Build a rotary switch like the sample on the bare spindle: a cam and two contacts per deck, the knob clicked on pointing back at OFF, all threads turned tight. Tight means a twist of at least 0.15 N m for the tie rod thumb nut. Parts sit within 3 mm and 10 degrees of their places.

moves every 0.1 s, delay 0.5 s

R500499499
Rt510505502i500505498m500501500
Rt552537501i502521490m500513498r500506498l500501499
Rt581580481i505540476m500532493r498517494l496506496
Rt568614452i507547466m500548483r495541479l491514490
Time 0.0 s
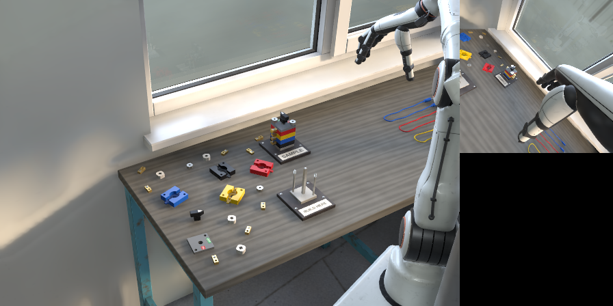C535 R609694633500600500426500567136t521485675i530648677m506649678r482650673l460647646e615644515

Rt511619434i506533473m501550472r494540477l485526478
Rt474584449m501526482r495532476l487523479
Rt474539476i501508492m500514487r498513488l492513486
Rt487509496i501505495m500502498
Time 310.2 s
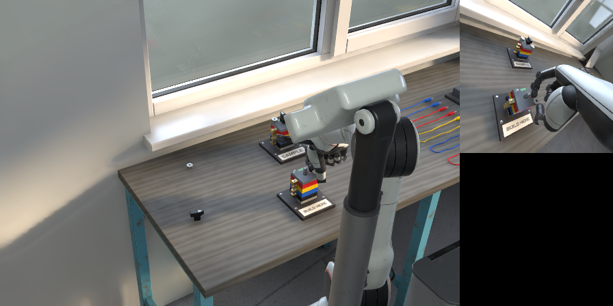C535 R559754581502600504524495597000t511553654i538578656m509563598r486559589l470558579e563641455

Rt512507496i494493495
Rt512508495i495492494
Rt511509495
Rt510510496i498490495
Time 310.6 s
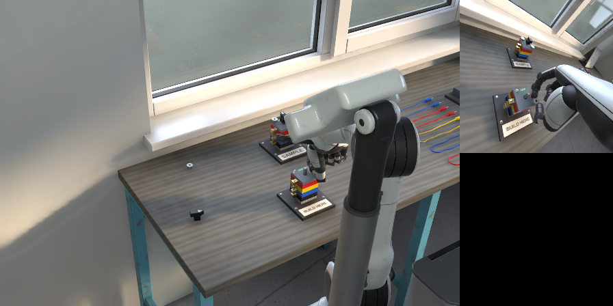C535 R559754581503600504524495597000t513553655i536578657m509563598r486559589l470558579e563641455

hold
R499500500t503498500i499502500
Rt502495500i499504500
Rt499495500i500504499
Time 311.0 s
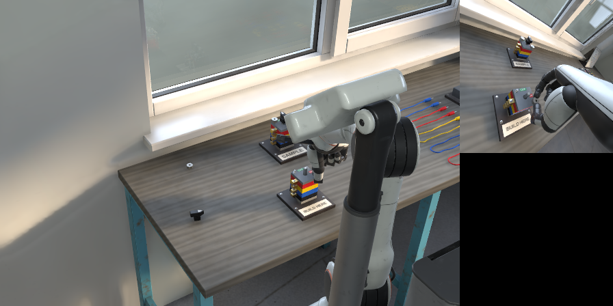C535 R559754581502600504524495597003t520549654i528582658m509563598r486559589l470558579e563641455

Rt494498500i505501499
Rt488502500i511498500
Rt486506500i513494500
Rt491507500i509494500
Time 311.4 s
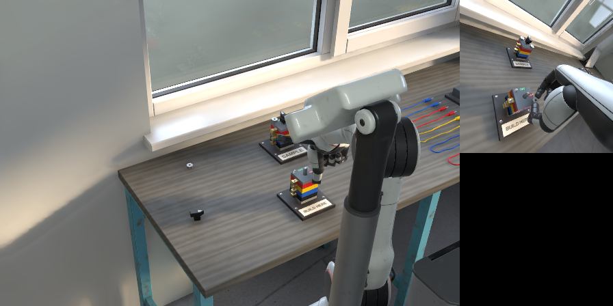C535 R559754581502600504524495597005t525547654i525584658m509563598r486559589l470558579e563641455

Rt498508499i501493498
Rt505510498i495491497
Rt508511497i493489496
Rt509507498i495491496
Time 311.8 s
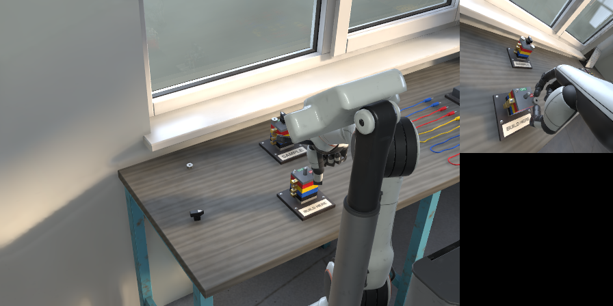C535 R559754581502600504523495597008t516545655i534585657m509563598r486559589l470558579e563641455

Ri495492495
Rt510506497i495492495
Rt509507496i494492495
Rt510507495i494492494
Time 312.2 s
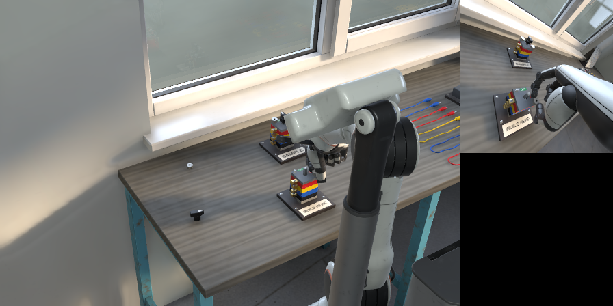C535 R559754581503600504524495597000t512553654i538578657m509563598r486559589l470558579e563641455

Rt510508495i494491494
Rt509509495i495491494
Rt508510496i497490495
Rt507510495
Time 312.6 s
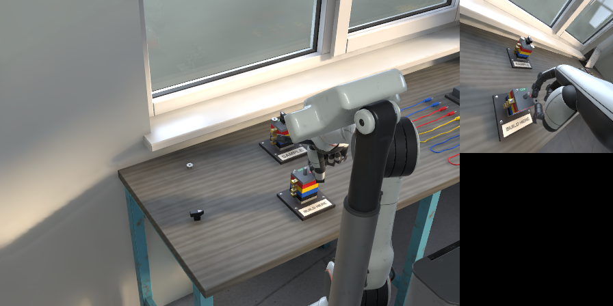C535 R559754581502600504524495597000t516551655i535579658m509563598r486559589l470558579e563641455

Rt502499500i499501500
Rt501496500i499504500
Rt501495500i500504499
Rt496497499i503502499
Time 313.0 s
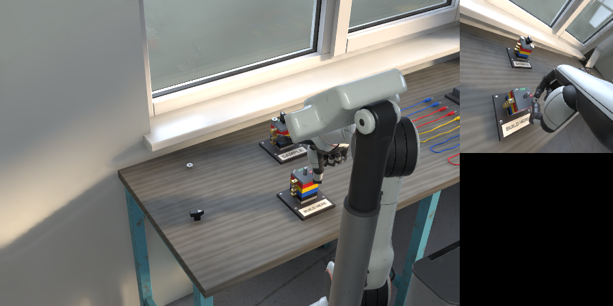C535 R559754581502600504524495597003t523549655i527582657m509563598r486559589l470558579e563641455

Rt490500500i509499500
Rt486505500i513496500
Rt488507500i511494500
Rt495508499i505493499
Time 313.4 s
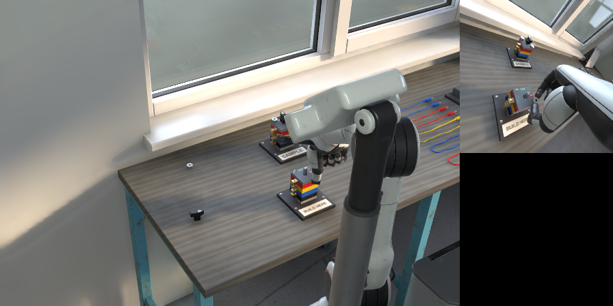C535 R559754581502600504524495597007t526546655i525585658m509563598r486559589l470558579e563641455

Rt503509499i498491498
Rt507511498i493489496
Rt509507498
hold
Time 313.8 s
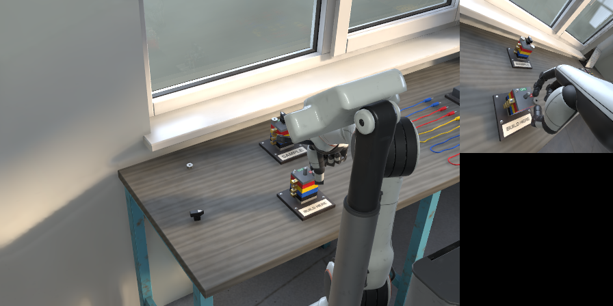C535 R559754581503600504523495597005t513547654i537583657m509563598r486559589l470558579e563641455

Rt509506497i494493495
Rt510506497
Rt511506496i494493494
Rt511507495i495492494
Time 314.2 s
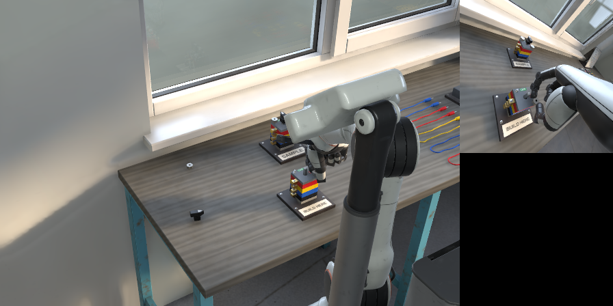C535 R559754581503600504524495597000t512554654i538577657m509563598r486559589l470558579e563641455

Rt511508495i495492494
Rt510509496i496491495
Rt509510496
Rt504499500i498500500
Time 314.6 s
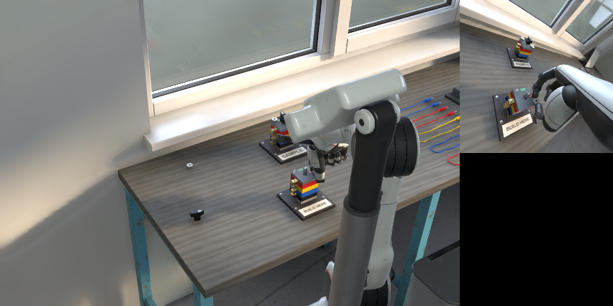C535 R559754581503600504524495597000t515552655i534579658m509563598r486559589l470558579e563641455

Rt503497500i499502500
Rt502495500i499504500
Rt499497500i501503499
Rt492499500i507501499
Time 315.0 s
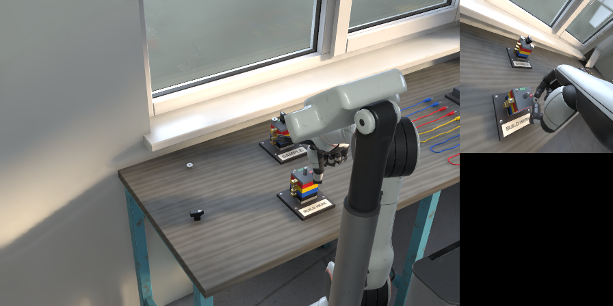C535 R559754581502600504524495597003t523549654i527582657m509563598r486559589l470558579e563641455

Rt487503500i512497500
R500500500t486506500i513494500
Rt492507500i507493500
Rt500508499i500492498
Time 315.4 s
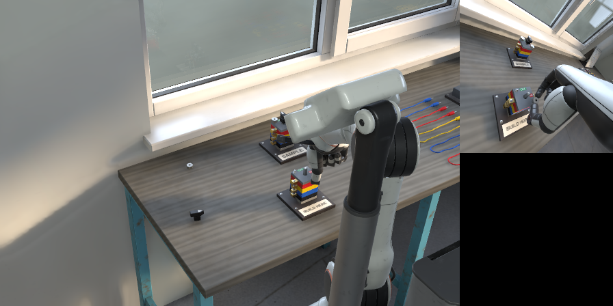C535 R559754581502600504524495597009t526544654i525586658m509563598r486559589l470558579e563641455

Rt506510497i494490496
Rt508511497i493489496
Rt509507498i494492496
hold
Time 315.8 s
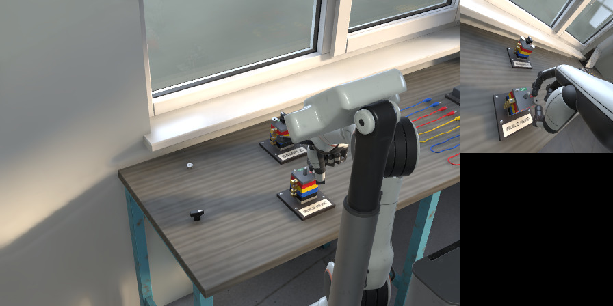C535 R559754581503600504523495597003t511548654i539582657m509563598r486559589l470558579e563641455

Rt510506497i495492495
Rt510507496i494492494
Rt511507495i494492494
Rt510508495i494492494
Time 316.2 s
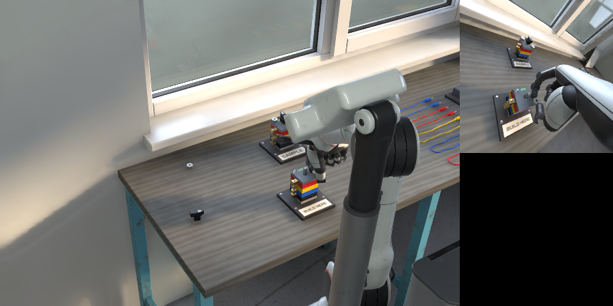C535 R559754581503600504524495597000t512553654i537578657m509563598r486559589l470558579e563641455

Rt509509495i495491494
Rt508510496i497490495
Ri500490495
Rt502498500i500501500
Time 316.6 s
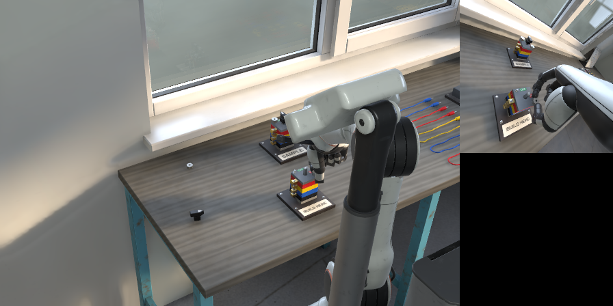C535 R559754581502600504524495597000t517550655i533580658m509563598r486559589l470558579e563641455

Rt501495500i499504500
Rt500495499i500504499
Rt495498499i504502499
Rt488502500i510499500
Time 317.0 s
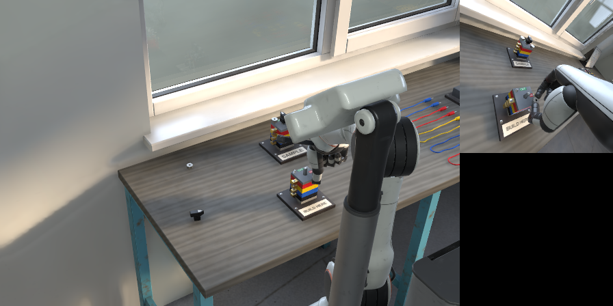C535 R559755581502600504524495597003t525548655i525582657m509563598r486559589l470558579e563641455

Rt486506500i513495500
Rt489507500i510494500
Rt497507500i503493499
Rt504509498i496491497
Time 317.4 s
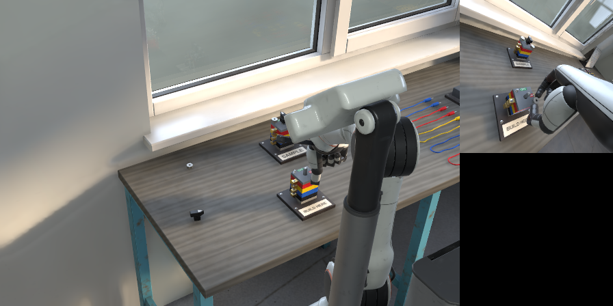C535 R559754581502600504524495597010t526544654i525586657m509563598r486559589l470558579e563641455

Rt508511497i493489496
Rt508507498
Rt508506498i495492496
Rt509506497i495493495
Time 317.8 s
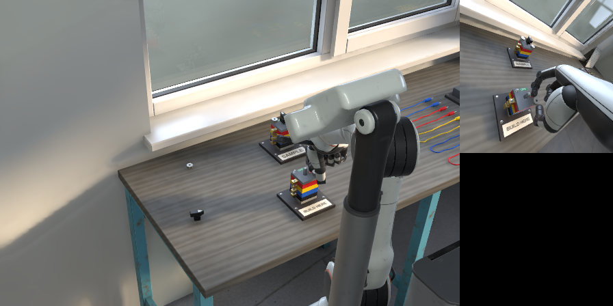C535 R559754581502600504523495597001t510550654i540581657m509563598r486559589l470558579e563641455

Rt510506497i495493495
Rt510507496i494493495
Rt511507496i494492495
Rt511508495i495492494
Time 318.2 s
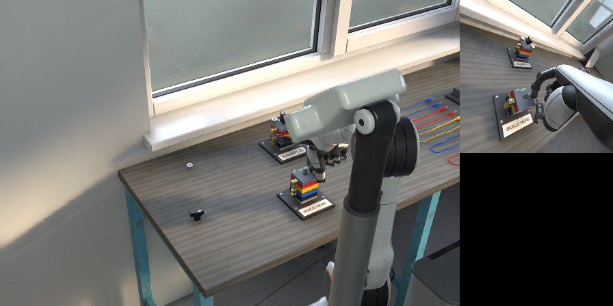C535 R559754581503600504524495597000t513554654i537577657m509563598r486559589l470558579e563641455

Rt510510495i497491494
Rt508511495i498490495
Rt504499500i498500500
Rt502496500i499503500
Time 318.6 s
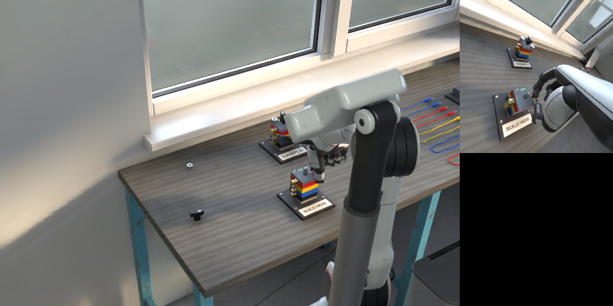C535 R559754581502600504524495597000t517550655i532581658m509563598r486559589l470558579e563641455

Rt502495500i500504499
Rt498497500i502503499
Rt491500500i508500500
Rt486504500i512496500
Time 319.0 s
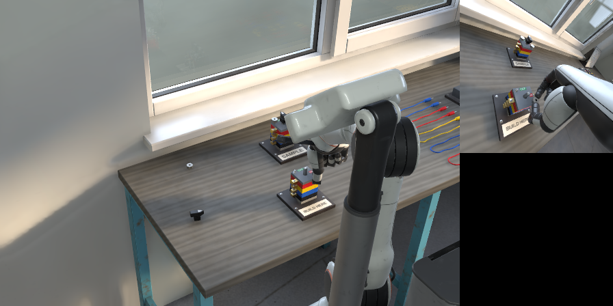C535 R559754581502600504524495597004t524548654i525582657m509563598r486559589l470558579e563641455

Rt487507500i512494500
Rt494507499i506493499
Rt502509498i499492498
Rt507511497i494490496
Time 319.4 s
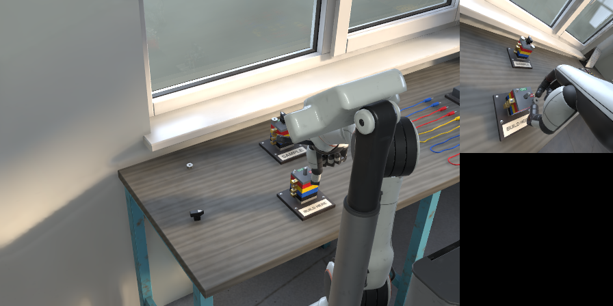C535 R559754581502600504524495597010t524543655i527587657m509563598r486559589l470558579e563641455

Rt507510498i493490496
Rt508507498i494492496
Rt509507497
Rt510506497i495492495
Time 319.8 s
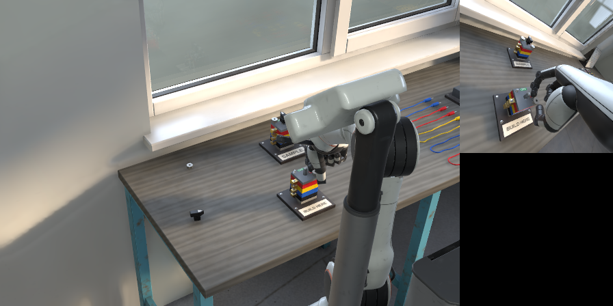C535 R559754581502600504523495597000t510551654i540579657m509563598r486559589l470558579e563641455

Rt510506496i494492495
Rt512507496i494492495
Rt512508495i495492494
Rt511509495i496491494
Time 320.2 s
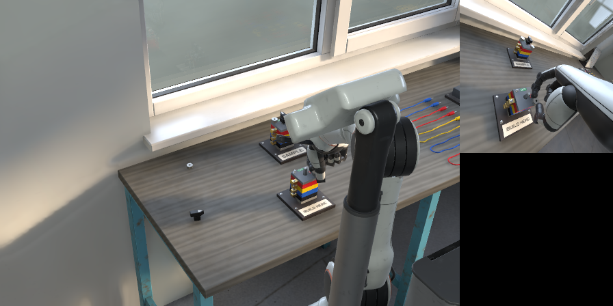C535 R559754581503600504524495597000t513553655i536578657m509563598r486559589l470558579e563641455

Rt509510495
Rt507511495
Rt502498500i499502500
Rt501495500i499505500
